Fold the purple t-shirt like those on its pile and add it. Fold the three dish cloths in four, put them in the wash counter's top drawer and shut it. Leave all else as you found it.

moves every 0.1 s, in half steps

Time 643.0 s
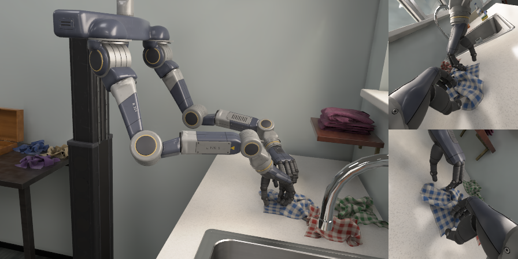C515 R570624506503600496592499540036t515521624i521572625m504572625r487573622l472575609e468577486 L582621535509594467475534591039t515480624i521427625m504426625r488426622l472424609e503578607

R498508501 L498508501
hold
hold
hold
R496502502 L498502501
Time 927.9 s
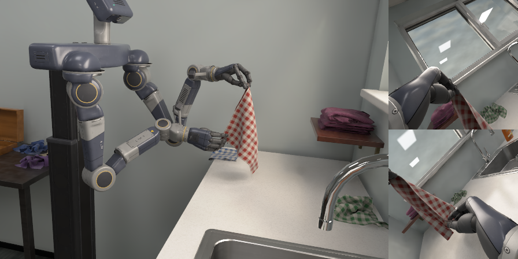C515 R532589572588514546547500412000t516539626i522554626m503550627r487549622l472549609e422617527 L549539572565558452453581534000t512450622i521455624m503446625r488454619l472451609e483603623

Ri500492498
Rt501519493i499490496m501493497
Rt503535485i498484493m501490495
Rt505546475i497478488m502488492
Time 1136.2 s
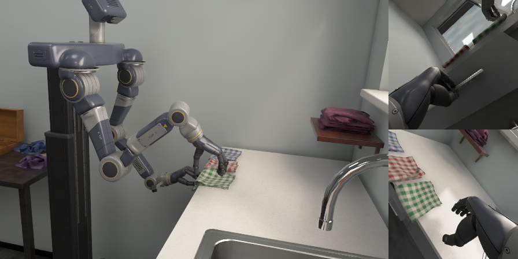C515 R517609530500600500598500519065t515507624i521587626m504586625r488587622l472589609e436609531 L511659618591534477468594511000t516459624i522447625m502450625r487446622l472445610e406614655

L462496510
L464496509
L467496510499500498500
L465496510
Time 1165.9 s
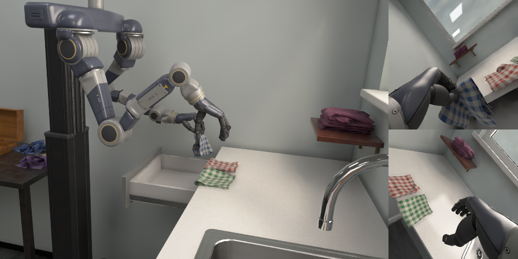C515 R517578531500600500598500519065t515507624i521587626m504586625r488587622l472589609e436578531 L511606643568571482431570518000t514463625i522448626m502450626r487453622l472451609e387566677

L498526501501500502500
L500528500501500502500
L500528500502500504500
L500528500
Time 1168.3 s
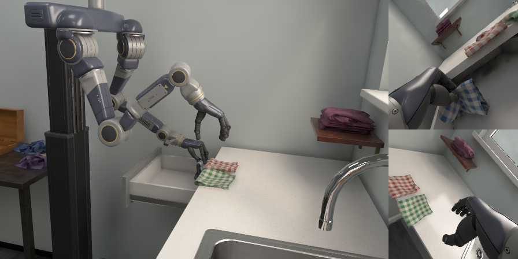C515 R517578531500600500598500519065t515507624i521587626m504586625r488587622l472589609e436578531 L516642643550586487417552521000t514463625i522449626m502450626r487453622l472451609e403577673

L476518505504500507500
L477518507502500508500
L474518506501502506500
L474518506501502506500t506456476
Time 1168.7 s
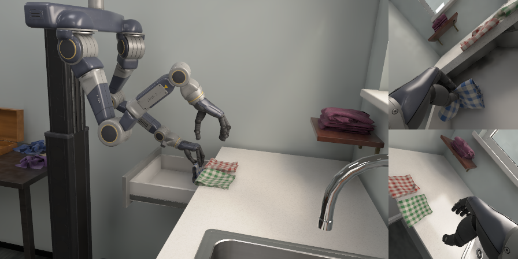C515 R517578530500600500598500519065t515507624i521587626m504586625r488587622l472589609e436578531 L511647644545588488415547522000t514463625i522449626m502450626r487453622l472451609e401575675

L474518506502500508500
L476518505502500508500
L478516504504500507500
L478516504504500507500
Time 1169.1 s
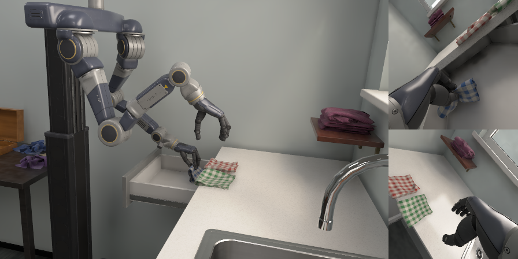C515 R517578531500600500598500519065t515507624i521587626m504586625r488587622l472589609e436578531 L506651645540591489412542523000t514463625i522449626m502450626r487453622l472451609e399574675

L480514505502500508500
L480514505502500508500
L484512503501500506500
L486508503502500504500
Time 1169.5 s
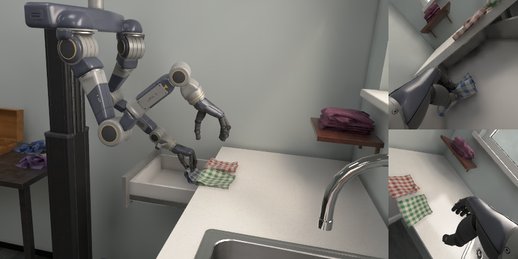C515 R517578531500600500598500519065t515507624i521587626m504586625r488587622l472589609e436578531 L502654646535593491410536523000t514463625i522449626m502450626r487453622l472451609e398573676

L487506502502500504500
L492504502
L494502501
L496502500
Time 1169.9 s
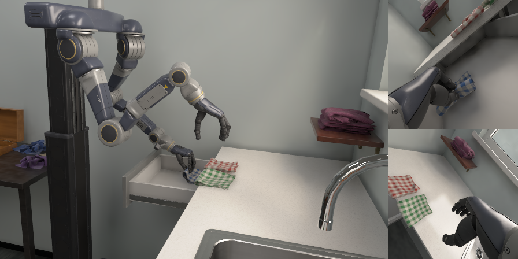C515 R517578531500600500598500519065t515507624i521587626m504586625r488587622l472589609e436578531 L500655647534594491409535523000t514463625i522449626m502450626r487453622l472451609e398573676

hold
hold
hold
L500502500501500502500
L500508500
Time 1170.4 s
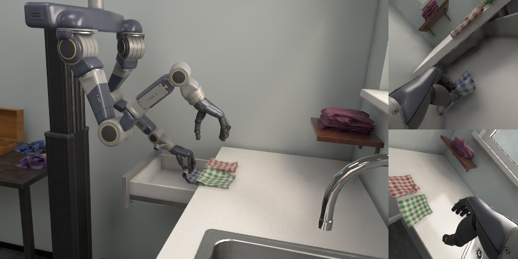C515 R517578531500600500598500519065t515507624i521587626m504586625r488587622l472589609e436578531 L500656647533594491409534523000t514463625i522449626m502450626r487453622l472451609e398573676

L500514500499500503500
L500516500500500504500
L500518500502500504500
L500518500
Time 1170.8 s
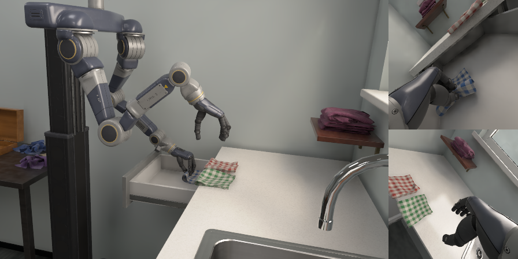C515 R517578531500600500598500519065t515507624i521587626m504586625r488587622l472589609e436578531 L500660647531595492408532524000t514463625i522449626m502450626r487453622l472451609e400575676

L502514499501500502500
L500510500
L498504501501500502500
hold
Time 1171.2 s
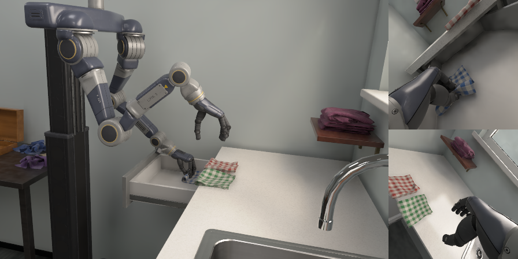C515 R517578531500600500598500519065t515507624i521587626m504586625r488587622l472589609e436578531 L501662647530595492408531524000t514463625i522449626m502450626r487453622l472451609e402575675

L497500499
hold
Lt506457476i496525487l500499501
Lt504470486i498514494m502504496r499493501l498493502
Lt501498497i499493499m502487499r499479502l498483502
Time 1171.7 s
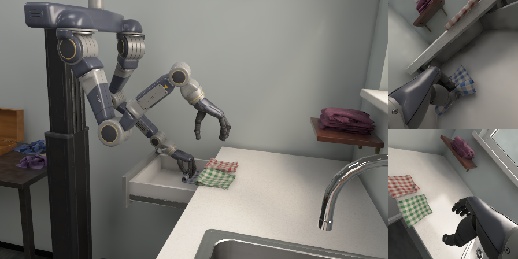C515 R517578531500600500598500519065t515507624i521587626m504586625r488587622l472589609e436578531 L500662647529595492408530524000t515462625i521447626m502448625r487449623l471447610e402575675

Lt500520500i499477500m501475501r499470501l500477500
Lt501524500i500477499m501481500r500481499l502478499
Li500481499m501484499r502492498
L498500501i500493499m501493499r501496498l501493499
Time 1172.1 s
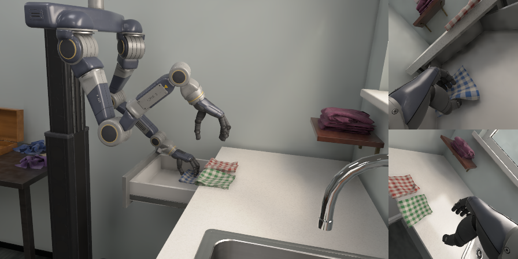C515 R517578530500600500598500519065t515507624i521587626m504586625r488587622l472589609e436578531 L501662646530595492408531524041t515480624i521423625m504424625r487425622l472422610e402575675

Lt500508500i500498500
Lt500508500
hold
Lt499507500
hold
Lt499507501
hold
L496504502
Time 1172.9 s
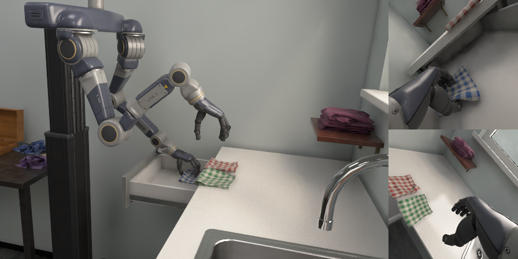C515 R517578530500600500598500519065t515507624i521587626m504586625r488587622l472589609e436578531 L501661646530595492408531524047t515484624i521423625m504422625r487422621l472421609e402575675

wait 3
L496506500
hold
Lt500506501
hold
hold
L493506504
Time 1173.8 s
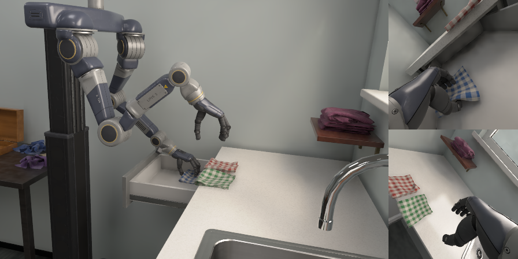C515 R517578530500600500598500519065t515507624i521587626m504586625r488587622l472589609e436578531 L501661646529595492408530524046t514483625i521423625m504422625r487422621l472421609e402575675

L487506506
L481506507
L476504510501500497500t501507500
L474500511
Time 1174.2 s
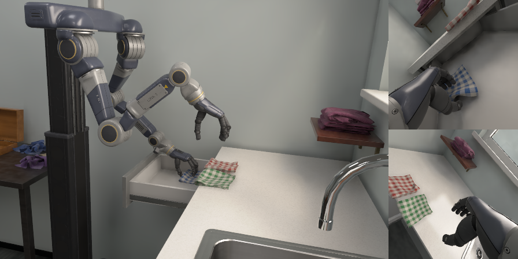C515 R517578530500600500598500519065t515507624i521587626m504586625r488587622l472589609e436578531 L498661647530595492408531524046t515483625i521423625m504422625r487422621l472421609e400574675

L477492507501500497500t500508500
L482476500500500496500
L488458493498500492500t500499500
L491454491497500488500t500495500
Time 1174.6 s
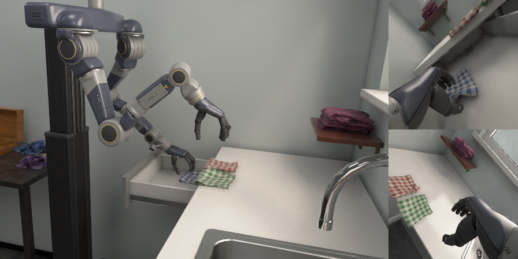C515 R517578531500600500598500519065t515507624i521587626m504586625r488587622l472589609e436578531 L495655647534594492409535523051t515489625i521423625m504422625r487422621l472421609e394572675

L494456487496500487500t500494500
L496456482496500487500
L499456480496500487500
L500460478496500487500
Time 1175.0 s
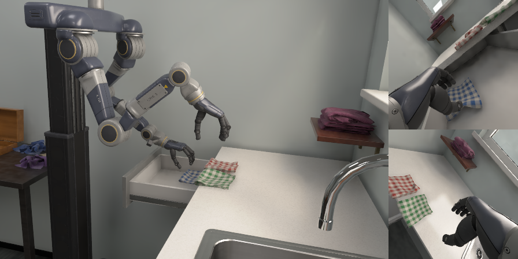C515 R517578531500600500598500519065t515507624i521587626m504586625r488587622l472589609e436578531 L495646643544589489414545522047t515484625i521423625m504422625r487422621l472421609e388569672

L499462476496500487500
L498466474497500484500
L500470473497500484500
L501474470496500487500
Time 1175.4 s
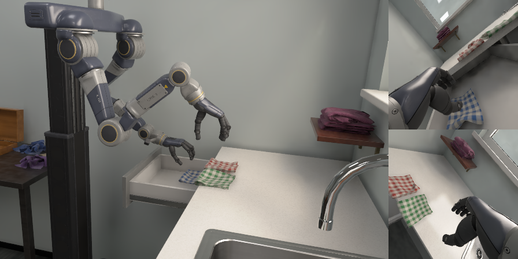C515 R517578530500600500598500519065t515507624i521587626m504586625r488587622l472589609e436578531 L495638637553583487419555521047t515484625i521423625m504422625r487422621l472421609e385569667

L504476467497500488500e497502486
L505478464497500488500e498504483
L504478462497500488500
L505480460497500488500
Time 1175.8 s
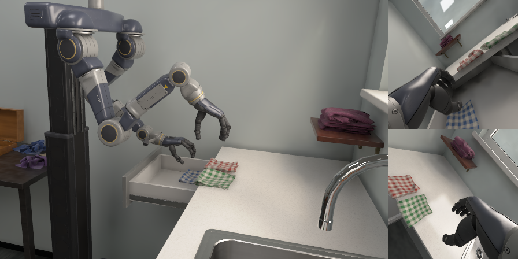C515 R517578531500600500598500519065t515507624i521587626m504586625r488587622l472589609e436578531 L497633629561578485424562519047t515484625i521423625m504422625r487422621l472421609e384570663

L508482458497500488500
L508486458497500488500
L508488458497502490500
L508492458497502490500
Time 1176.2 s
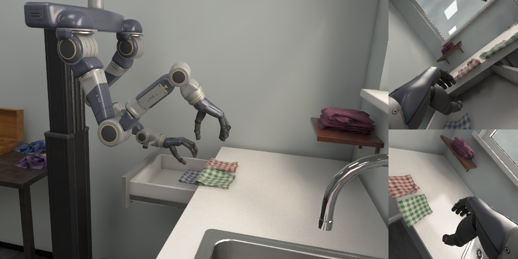C515 R517578530500600500598500519065t515507624i521587626m504586625r488587622l472589609e436578531 L500630620567573483430569518047t515484625i521423625m504422625r487422621l472421609e385572657

L511494459497500490500
L515496462498500492500
L517496463499500494500
L515500466498500496500
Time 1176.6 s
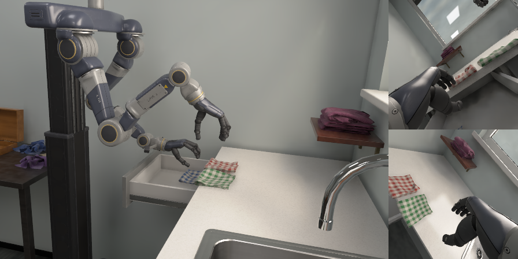C515 R517578530500600500598500519065t515507624i521587626m504586625r488587622l472589609e436578531 L503629611571569483434573517047t515484625i521423625m504422625r487422621l472421609e388575652

L515500471498500496500
L511498477498500496500
L509498482
L505500488499500498500
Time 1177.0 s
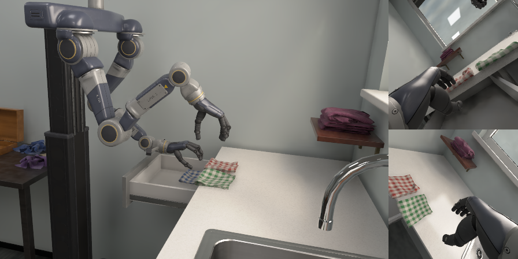C515 R517578530500600500598500519065t515507624i521587626m504586625r488587622l472589609e436578531 L506629606572567482435574516047t515484625i521423625m504422625r487422621l472421609e391577649

L504498494
hold
hold
hold
L504500498
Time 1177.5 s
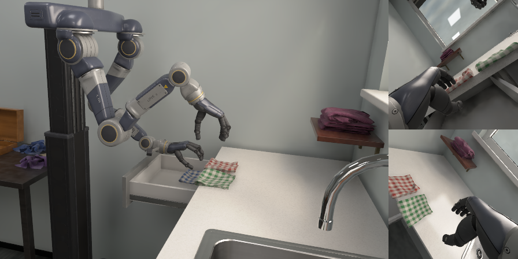C515 R517578530500600500598500519065t515507624i521587626m504586625r488587622l472589609e436578531 L507629605572567482435574516047t515484625i521423625m504422625r487422621l472421609e392577648

L512500497
L522500494
L529498490500502500500
L530498490
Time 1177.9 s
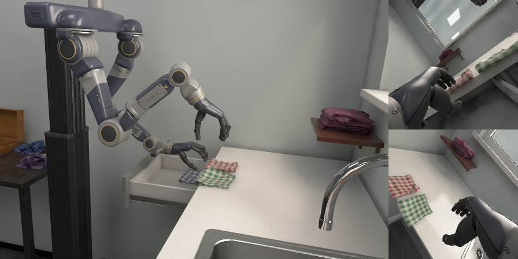C515 R517578530500600500598500519065t515507624i521587626m504586625r488587622l472589609e436578531 L512629604572567482435574517047t515484625i521423625m504422625r487422621l472421609e396579648

L530498492
L530500492
L529498490
L523498493
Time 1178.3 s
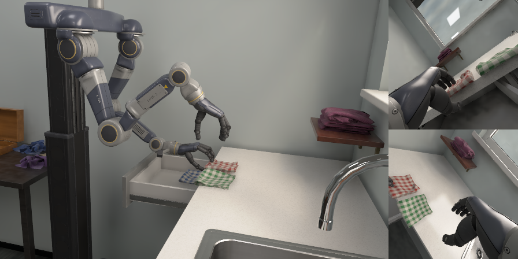C515 R517578530500600500598500519065t515507624i521587626m504586625r488587622l472589609e436578531 L519629602572567482435574517047t515484625i521423625m504422625r487422621l472421609e402582647

L515500495
L508498498
hold
hold
hold
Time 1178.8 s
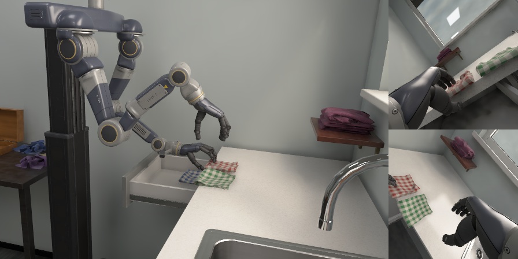C515 R517578530500600500598500519065t515507624i521587626m504586625r488587622l472589609e436578531 L521629601572567482435574517047t515484625i521423625m504422625r487422621l472421609e404582646

Lt500496500i500504500m500504500r500504500l500504500
Lt500495500i500505500r500505500
L498500501498500501500t500495500i500505500m500505500r500505500l500504500
Lt500495500i500505500m500504500r500505500l500505500
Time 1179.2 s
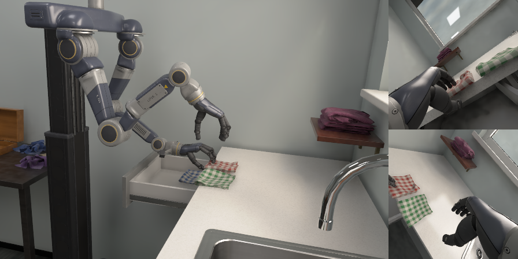C515 R517578530500600500598500519065t515507624i521587626m504586625r488587622l472589609e436578531 L521629601572567481435574517037t515479625i521428625m504427625r487427621l472425609e404582646

Lt500495500i500505500m500504500r500505500l500505500
Lt500495500i500505500m500504500r500505500l500505500
Lt500495500i500505500m500504500r500505500l500505500
Lt499495500i500505500m500504500r500505500l500505500
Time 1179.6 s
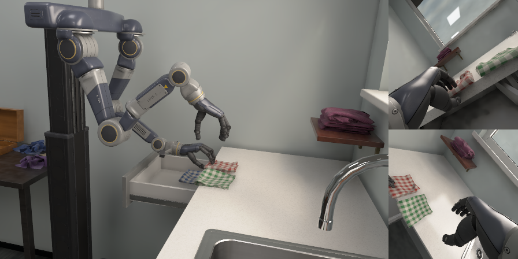C515 R517578530500600500598500519065t515507624i521587626m504586625r488587622l472589609e436578531 L521629601572567481435574517025t516473625i521434625m504432625r487434621l472432609e404582646

Lt499495500i500505500m500504500r500505500l500506500
Lt500495500i500505500m500504500r500505500l500506500
Lt500495500i500505500m500504500r500505500l500506500
Lt500494500i500505500m500504500r500505500l500506500
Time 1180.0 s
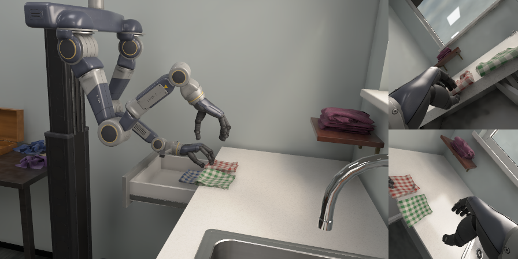C515 R517578530500600500598500519065t515507624i521587626m504586625r488587622l472589609e436578531 L521629601572567481435574517013t515467625i521441626m504437625r487440621l472439609e404583646

Lt500495500i500505500m500504500r500505500l500506500
Lt500494500i500506500m500505500r500505500l501506500
Lt500494500i500506500r500505500l501506500
Lt500493499i500507499m500505500r500505500l500506500
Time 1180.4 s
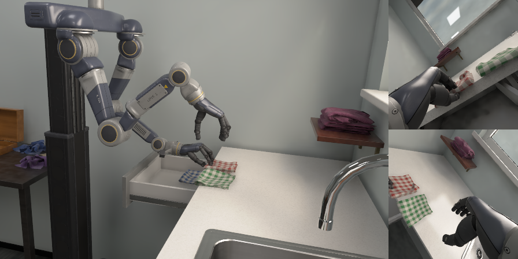C515 R517578530500600500598500519065t515507624i521587626m504586625r488587622l472589609e436578531 L521629601572567481435574517005t515463626i521445627m504442625r487446622l473447610e404582646

Lt500491499i500508498m500505500r500505500l500505500
Lt500495499i500504499m500505500r500505500
Lm500506500r500505500
Lm500506499
Lm500507499
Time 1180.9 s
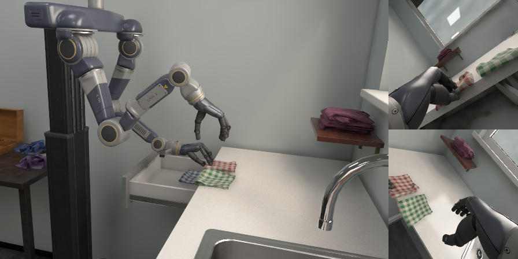C515 R517578530500600500598500519065t515507624i521587626m504586625r488587622l472589609e436578531 L521629601572567481435574517004t515465626i522446627m503447627r487451623l473451610e404582646

Lt501485496i499508498m500504498
Lt503470488i498516494m501508496
Lt505456478i497524489m501512493
Lt507454474i497526487m501513492
Lm502513493
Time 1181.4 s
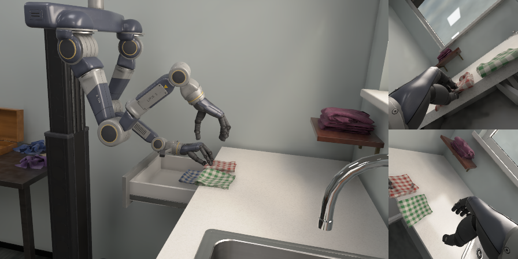C515 R517578530500600500598500519065t515507624i521587626m504586625r488587622l472589609e436578531 L521629601572567481436575517000t514461625i522446627m501447626r487452622l473451610e404582646

L496504502t507456475
hold
hold
hold
hold
L498502501
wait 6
L498502501
hold
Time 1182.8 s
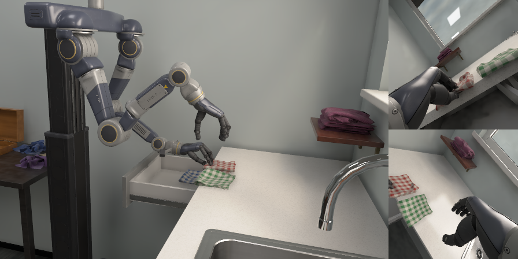C515 R517578530500600500598500519065t515507624i521587626m504586625r488587622l472589609e436578531 L521629601572567481435574516000t514461625i523446627m505446626r487452622l473451610e404582646

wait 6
L498498501
L498492501
L496484502
L496474502
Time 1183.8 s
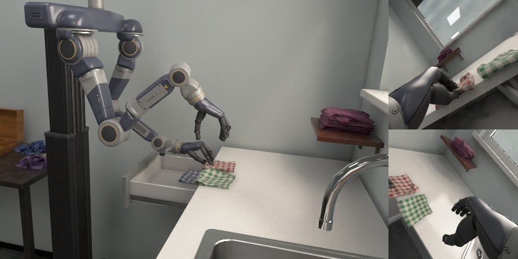C515 R517578530500600500598500519065t515507624i521587626m504586625r488587622l472589609e436578531 L521627601572567481435574517000t514461625i523446627m505446627r487453622l473451610e403582646

L495466503501500502500
L493462504
L491462504
L491462504500500500500
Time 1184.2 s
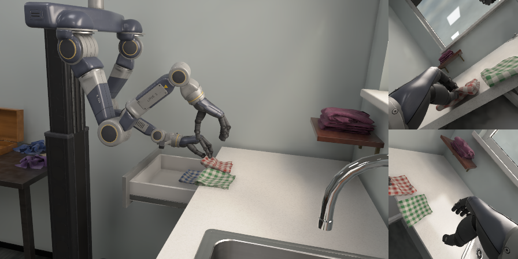C515 R517578530500600500598500519065t515507624i521587626m504586625r488587622l472589609e436578531 L520619602571568482434573517000t514461625i523446626m505446627r487453622l473451610e398580645

L488462503501500502500
L487460504
L483462506
L481464507500500500500
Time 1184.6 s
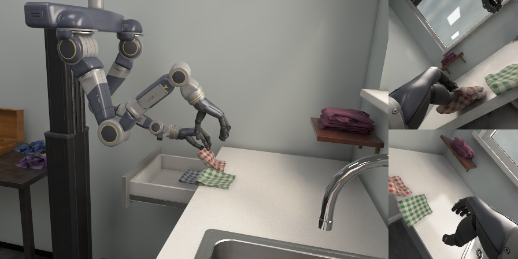C515 R517578530500600500598500519065t515507624i521587626m504586625r488587622l472589609e436578531 L517611603570569482433573517000t514461625i522446626m505446627r487453622l473451610e393578644

L478466506
L477470507501500502500
L474476506
L470482508
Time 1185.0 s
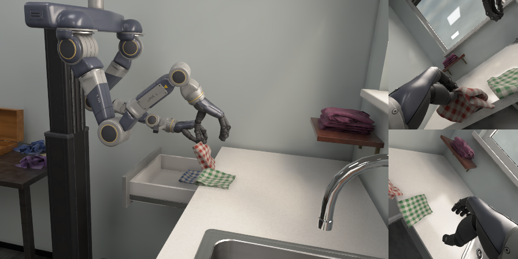C515 R517578530500600500598500519065t515507624i521587626m504586625r488587622l472589609e436578531 L512605604570570482433572517000t514461625i522446626m505446627r487453622l473451610e387574644

L467484510
L465486510
L467490510
L470494508
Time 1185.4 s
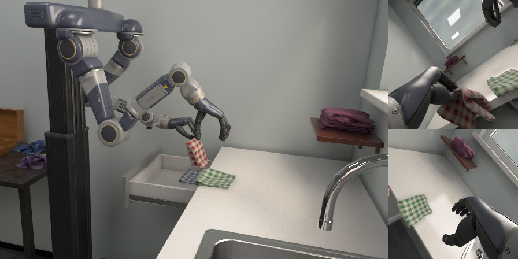C515 R517578530500600500598500519065t515507624i521587626m504586625r488587622l472589609e436578531 L505602606570570482433572517000t514461625i522446626m505446627r487453622l473451610e381570646

L478496506
L486498503
hold
hold
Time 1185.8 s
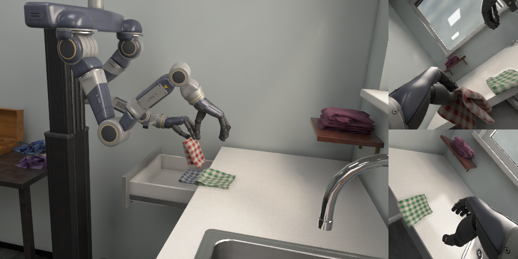C515 R517578530500600500598500519065t515507624i521587626m504586625r488587622l472589609e436578531 L502602606570569482433572517000t514461625i522446626m505446627r487453622l473451610e378568648

hold
hold
hold
hold
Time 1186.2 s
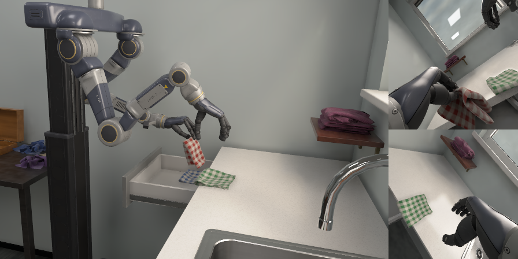C515 R517578530500600500598500519065t515507624i521587626m504586625r488587622l472589609e436578531 L502602606570569482433572517000t514461625i522446626m505446627r487453622l473451610e378568647

hold
hold
hold
hold
hold
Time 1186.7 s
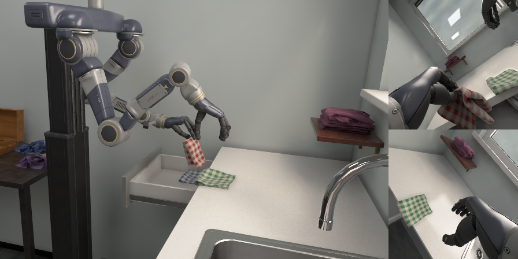C515 R517578530500600500598500519065t515507624i521587626m504586625r488587622l472589609e436578531 L502602606570569482433572517000t514461625i522446626m505446627r487453622l473451610e378568647

hold
L496500502
L496502502
L498506501
L498508501
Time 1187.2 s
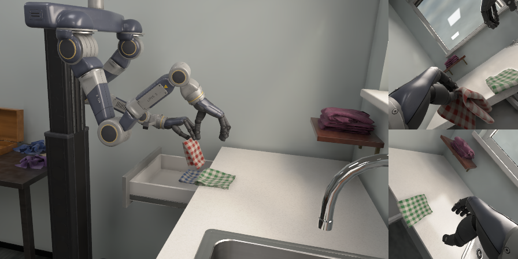C515 R517578530500600500598500519065t515507624i521587626m504586625r488587622l472589609e436578531 L502603606570569482433572517000t514461625i522446626m505446627r487453622l473451610e378568648

L498512501499500503500
L499514503
L499518503501500502500
L498520501
